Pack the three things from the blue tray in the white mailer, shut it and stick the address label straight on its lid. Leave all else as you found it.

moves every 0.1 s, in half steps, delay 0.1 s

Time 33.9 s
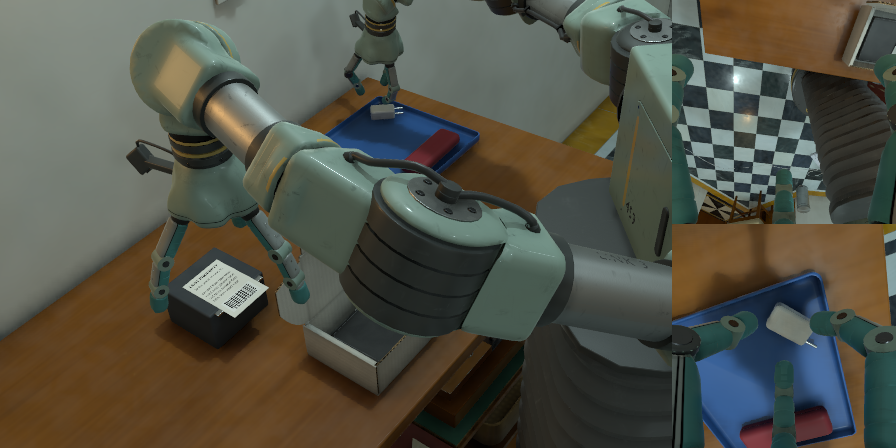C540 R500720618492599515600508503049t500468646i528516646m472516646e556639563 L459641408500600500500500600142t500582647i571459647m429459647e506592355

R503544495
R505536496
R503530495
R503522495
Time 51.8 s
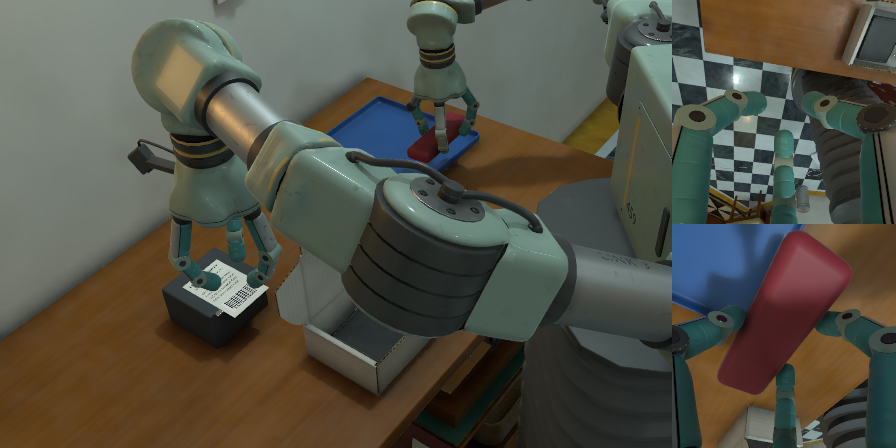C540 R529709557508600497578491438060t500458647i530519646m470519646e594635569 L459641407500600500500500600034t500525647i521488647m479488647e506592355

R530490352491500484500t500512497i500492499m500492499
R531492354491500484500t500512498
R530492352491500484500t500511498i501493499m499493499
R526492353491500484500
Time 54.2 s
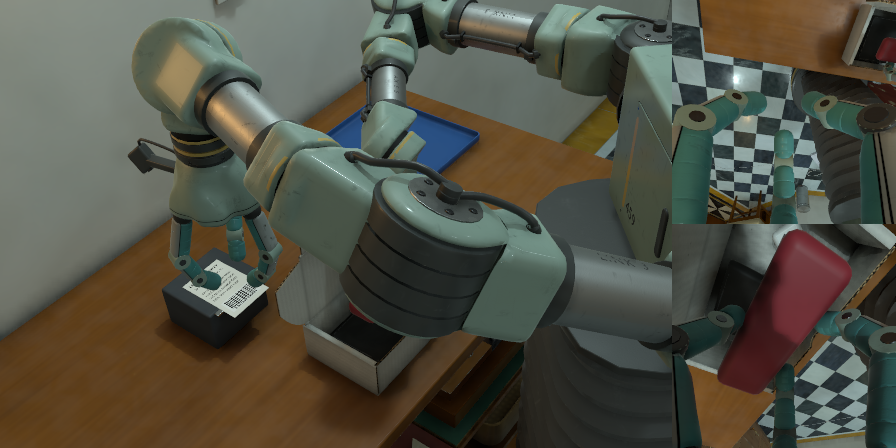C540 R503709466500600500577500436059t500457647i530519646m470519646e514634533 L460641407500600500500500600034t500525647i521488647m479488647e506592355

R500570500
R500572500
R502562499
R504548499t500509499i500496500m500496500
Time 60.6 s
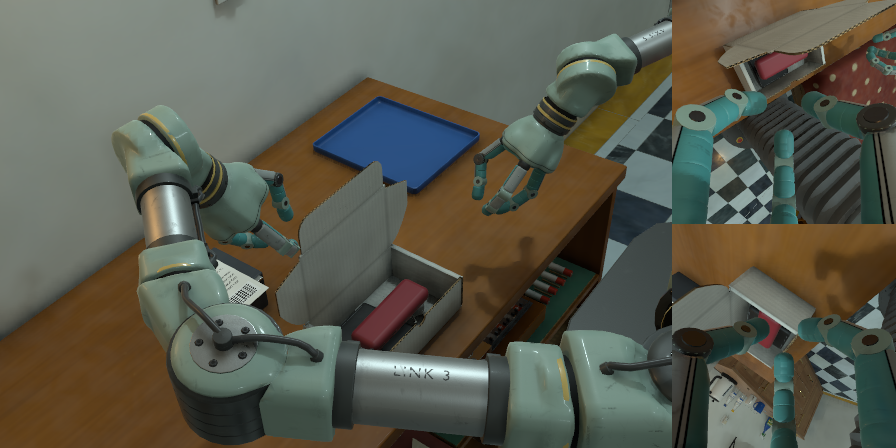C540 R540700500442579483562530428029t500477646i519511645m481511645e641638524 L465665447541582540532446578034t500525647i521488647m479488647e467625359

R464482544502462546500 L463558468527486467500
R464482544503462547500 L464558470527486467500
R461482541503462547500 L464556473525486468500
R460484539501462548500 L465556474525484468500
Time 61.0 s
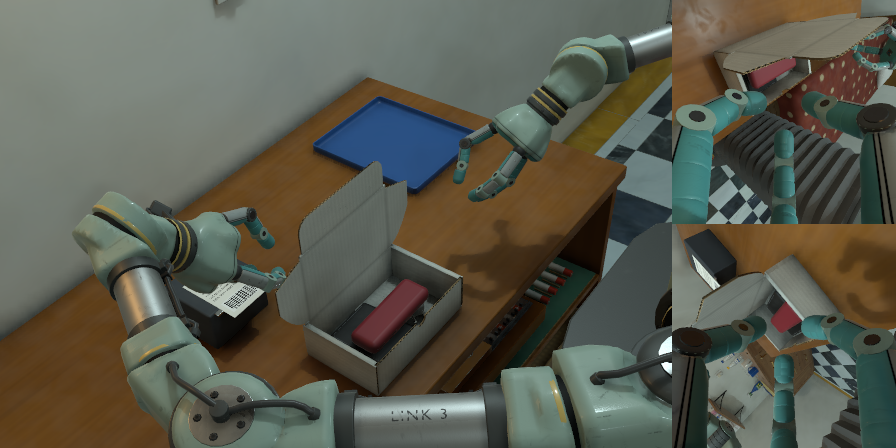C540 R534697506429564470567546441034t500475647i522513647m478513647e645642523 L459674443551567555515431571034t500525647i521488647m479488647e466638351

R457484536501462548500 L471556478525484468500
R457484533501462548500 L475556479527484467500
R456484529501462548500 L482554484528484468500
R455486524501462548500 L488550492528484468500
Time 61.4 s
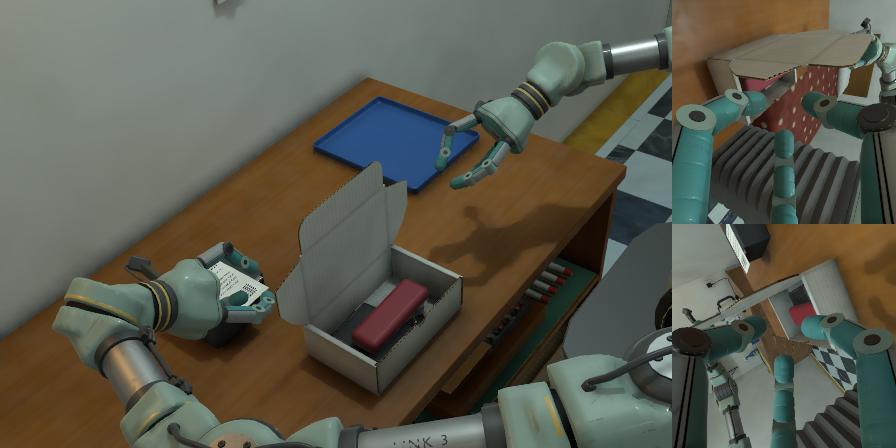C540 R527695512424546455564562455034t500475647i522513647m478513647e641651522 L454682440556549567497421561034t500525647i521488647m479488647e468649347

R453490519501462548500 L497548500525484468500
R451494513500460547500 L506544508525484468500
R450496508500462547500 L513542513525486468500
R451498504500464544500 L517536514525486471500
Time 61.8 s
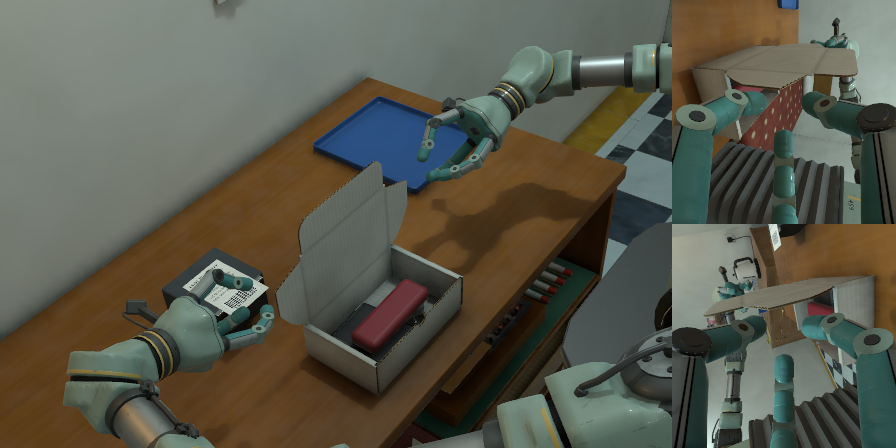C540 R520693515426528439555577468034t500475647i522513647m478513647e629661521 L454689441557530577478415549034t500525647i521488647m479488647e470660346

R464496501501474533500 L515526511519490479500
R480496498
hold
hold
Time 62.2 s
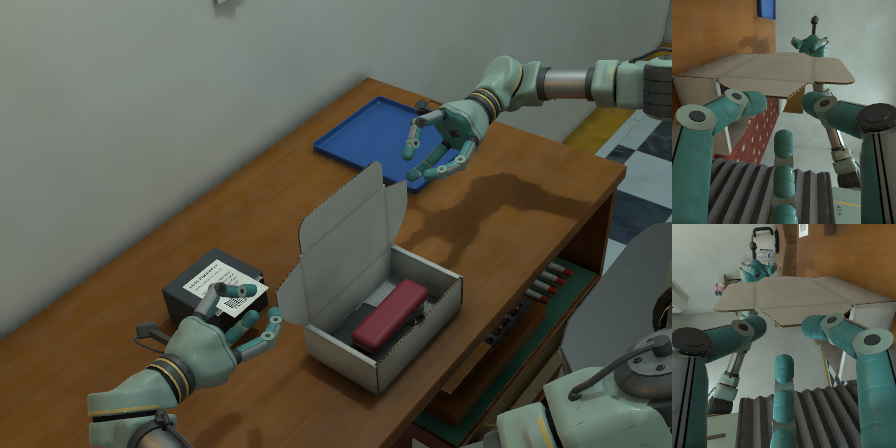C540 R514693515431516429546585475034t500475647i522513647m478513647e612666518 L455693443555516582466414539034t500525647i521488647m479488647e474668347

hold
hold
hold
hold
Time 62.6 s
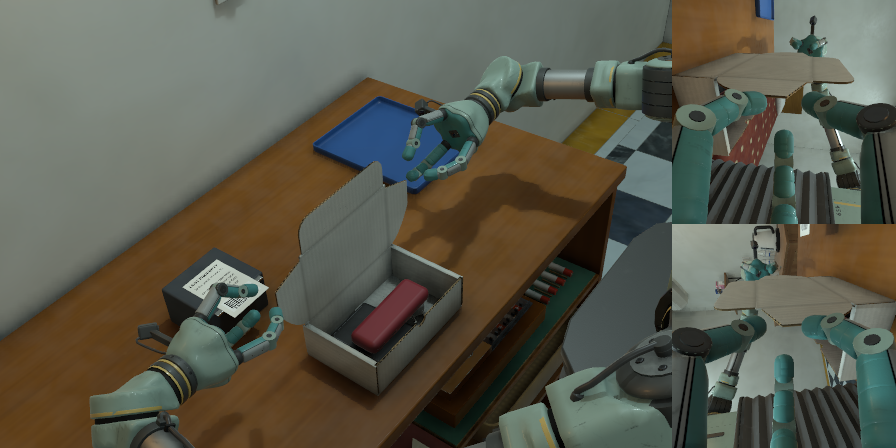C540 R514693515431516429545586475034t500475647i522513647m478513647e612666518 L455693443555515582466414539034t500525647i521488647m479488647e474669347

L504496502
hold
hold
hold
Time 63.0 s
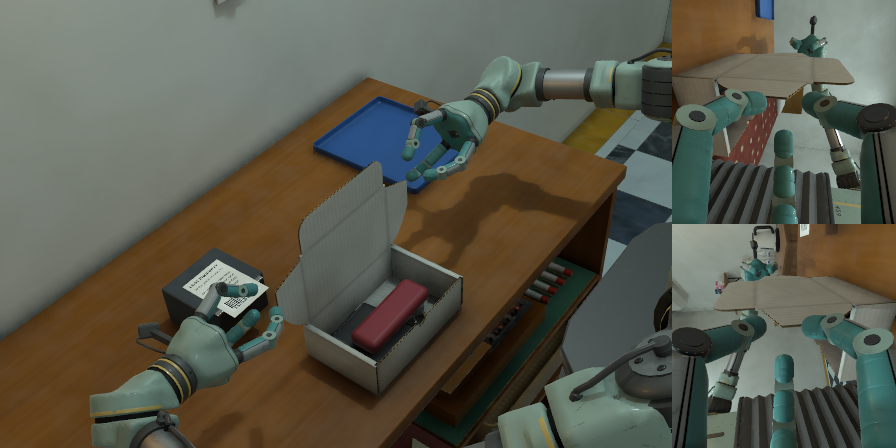C540 R514693515431516429545586475034t500475647i522513647m478513647e612666518 L455693443555515582466414539034t500525647i521488647m479488647e474669347

L504496499
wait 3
R491498484 L513500515
R480502470t500504500i496498500m504498500 L523502533500502500500t500496500i496503500m504503500
R470504458t500505500m504497500 L531504547t500495500i495503500m505503500
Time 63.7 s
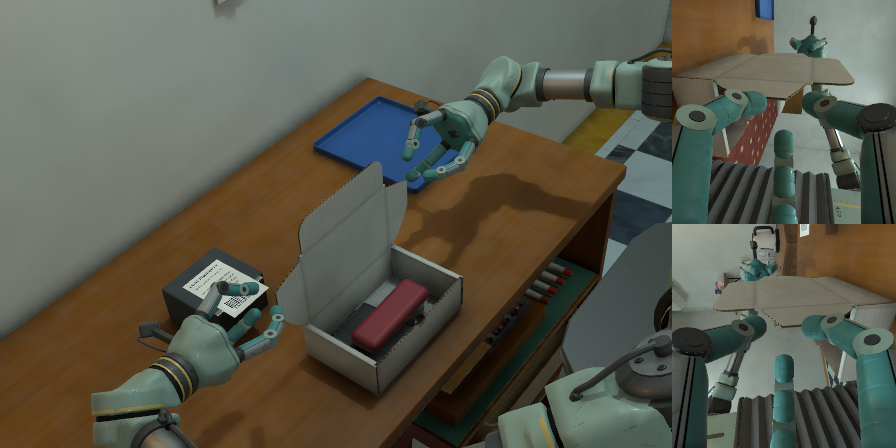C540 R513693515431516429545586475034t500475647i522513647m478513647e612666518 L456693444555515582466414539033t500525647i521488647m479488647e474669347

R467506457t500505500i496497500m504497500 L534506547t500495500i495503500m505503500
R472504461t500505500i496497500m504497500 L532504541t500495500i495503500m505503500
R477502467500502500500t500505500i496497500m505498500 L530504532t500495500i495503500m505503500
R487500475t500505500i495498500m505498500 L520500520t500495500i495503500m505503500
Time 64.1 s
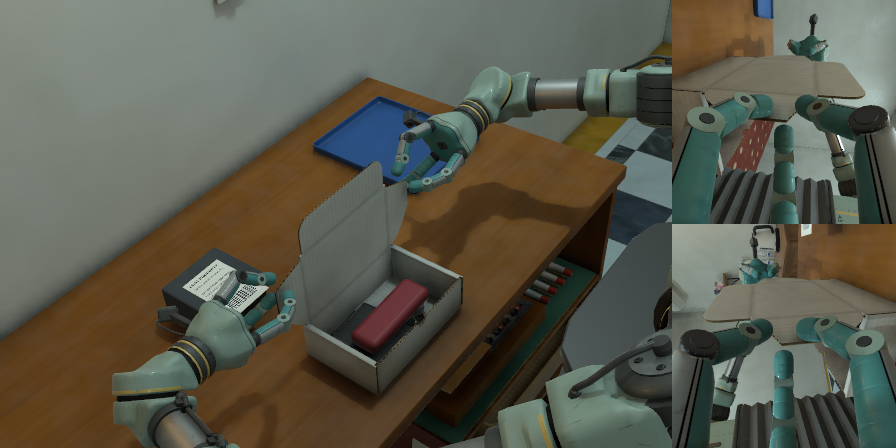C540 R508694509431516429545586475022t500482647i517509647m483509647e610668517 L461694451556515582466414539020t500518647i516491647m484491647e475671351

Rt500505500i495498500m505497500 Lt500495500i494503499m506503499
Rt500505500i495498500m505497500 Lt500495500i494503499m506503499
Rt500505500i495497500m505497500 Lt500495500i495503500m505503500
Rt500505500i495497500m505497500 Lt500495500i496502500m501500500
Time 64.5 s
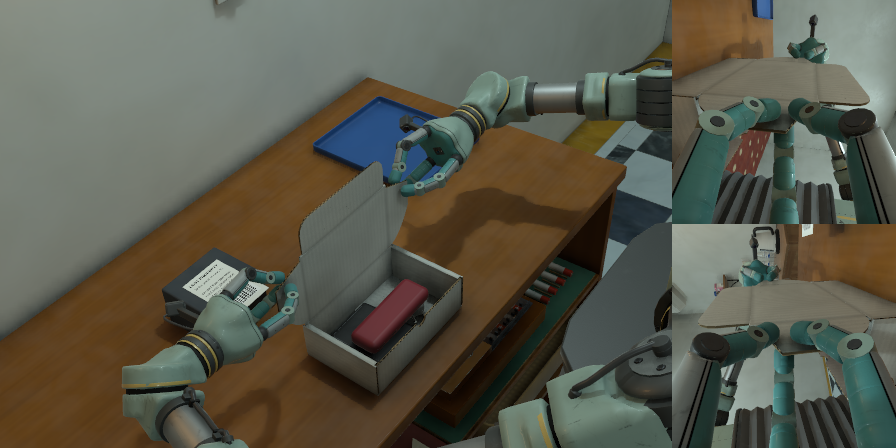C540 R507695506431516430545586475010t500488647i512507647m489507647e610669516 L462695453556515582466414539007t500512647i510495647m490494647e475672352

Rt500505500i495497500m505497500 Lt500495500i495503500
Rt500500499i494497499m501500499 Lt500497498i495502497m506503497
Rt500502499i497499499m503498498 Lt500492495i488506492m515509492
R502498496500502500500t500508496i491495494m511494493 L506498498500498500500t500487492i482509487m522513486
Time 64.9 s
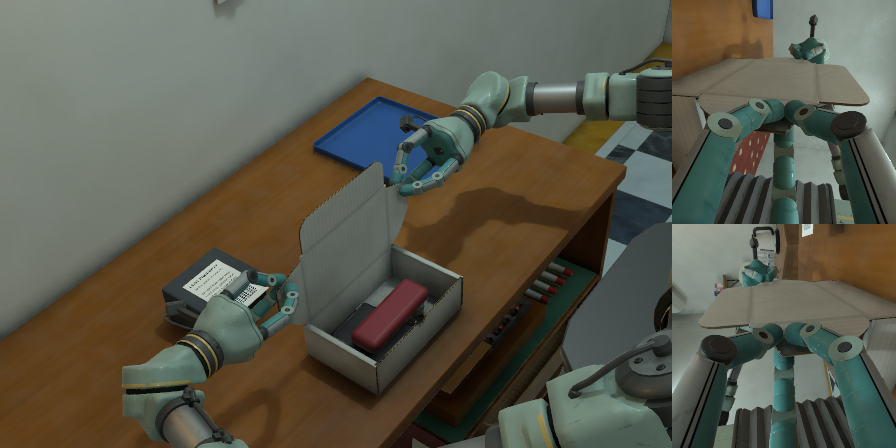C540 R507695507431516430545586475005t500490647i508504648m490506648e610669516 L462695453556515582466414539003t500509647i507497647m490494647e475672352

R508498491500514500500t500514493i485492489m519489488 L510498494500486500500t500486491i480510486m522513484
R516498484500528500500t500517490i480490485m523487484 L518498487500472500500i481508487
R520498478500540500500t500516491i481491487e595516504 L526498484500460500500m521512485
R522498474500546500500i482492488 L531498484500454500500m521511486
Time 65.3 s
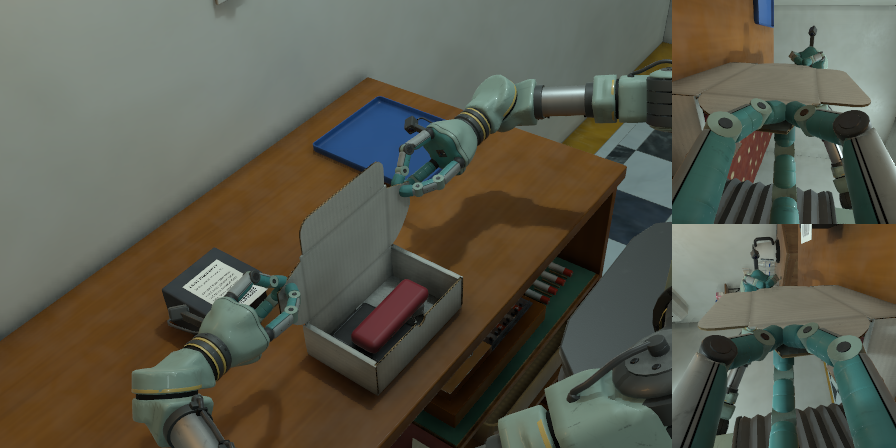C540 R507695506425516435543586471000t500493646i506502645m492505647e614670516 L463695453549516586463414537000t500508645i506498646m492496646e476673348

R520498470500548500500m521488485 L532496486500452500500
R517498467501550502500 L534496490501450502500
R513498466501550502500 L536498493501450502500
R512498461503550503500i481493488m520487486 L540498498503450503500
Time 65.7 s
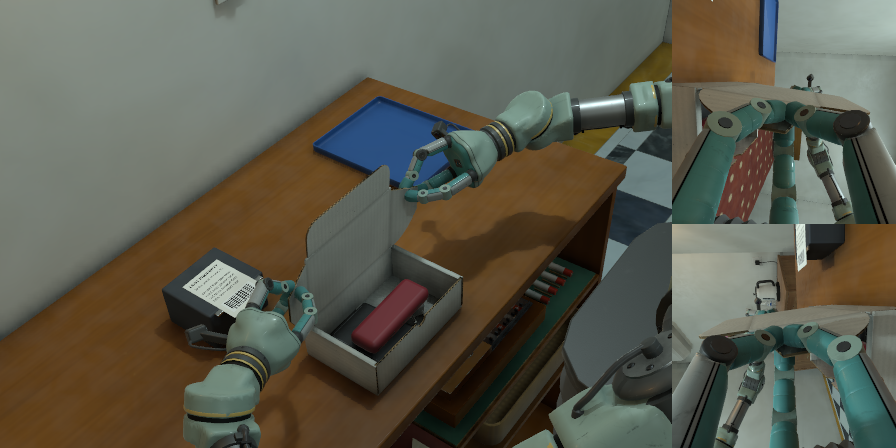C540 R510695503412516456535586462000t500493646i507502646m492505646e629672516 L467695451526516595456414527000t500508645i507499646m492496646e480676332

R509498458503548503500 L544496500503452503500i481506487m520512486
R505498456503548503500 L545496504505452503500
R504498458502548506500 L544496505505454503500
R502500456502548506500i481490486m521488485 L542498507505452503500i481509487
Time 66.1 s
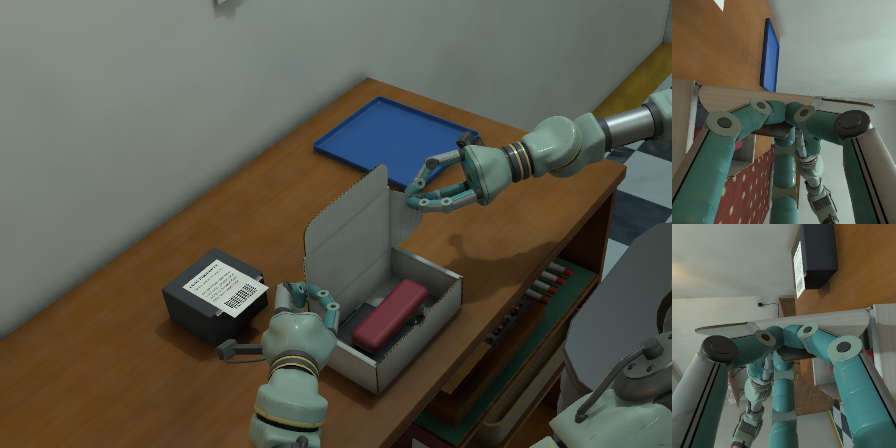C540 R511695498403516481523587456000t500493646i506502646m491505647e637671516 L471695450500516599453413514000t500508645i506498645m492496646e480673324

R501502455505548506500 L545500507505454506500
R500506450506546508500 L548506507504454507500
R503512445512542508500 L553512507506456513500
R508520441517538511500 L558520504508462519500
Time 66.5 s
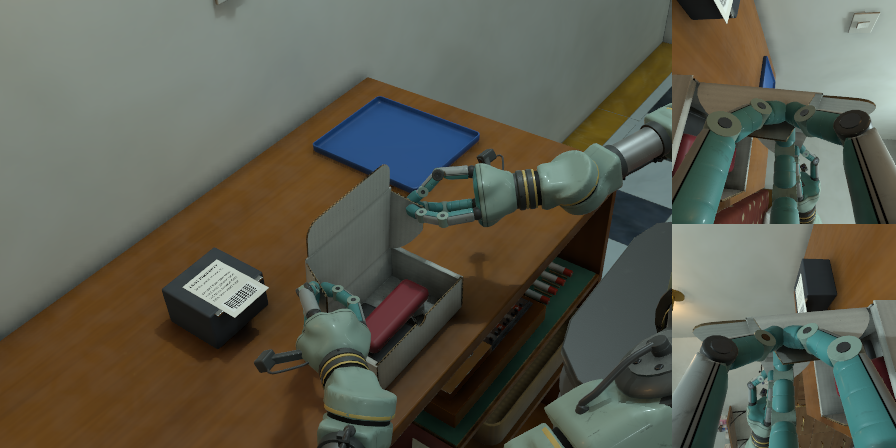C540 R512696494401512508507589454000t500493646i506502645m490505647e635673516 L476696451474512596453412498001t500508645i506499645m490495647e477668327

R516528442523528512500 L559528495508472528500
R526538447529518512500 L555538485504482533500
R532548455535508510500 L549546477501492536500
R536554462539502506500 L543552474498498538500
